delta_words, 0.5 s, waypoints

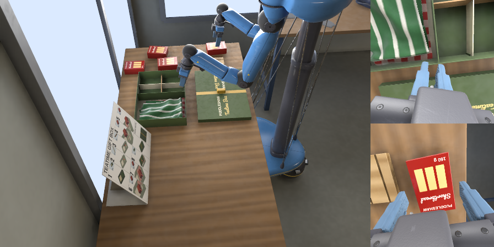R 151 1309 1901, -14 99 -1, -9 0 100, 94. L -68 1254 1425, -20 98 5, 26 0 96, 16. Base. Camera 1397, -3 75 67, 100 4 0

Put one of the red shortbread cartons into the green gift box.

R left 1 down 37 away 1 tipnear 1 ccw 1 L right 0 tipaway 0 B500500500
